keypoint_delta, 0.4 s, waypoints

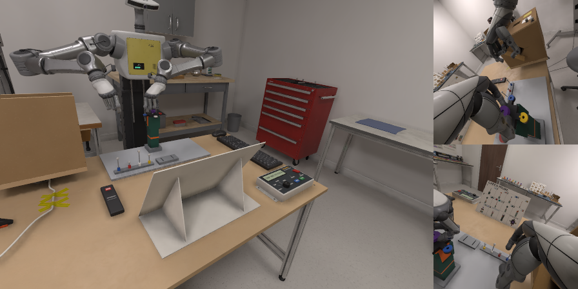R -422 304 932, 20 97 15, 61 0 -80, 19, tips 16 26 122, 17 76 124, 7 47 80, -11 43 71. L -301 330 1056, 1 100 1, 28 -1 96, 9, tips 17 -33 122, 18 -70 122, 7 -47 77, -11 -44 68. Base. Camera 557, 4 42 91, 100 -10 0

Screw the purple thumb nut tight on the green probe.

R499500499t500500500i500500500m500500500r500500499 L502499498504500485490499515t500491497i501509498m500500495r500499495 B500500500
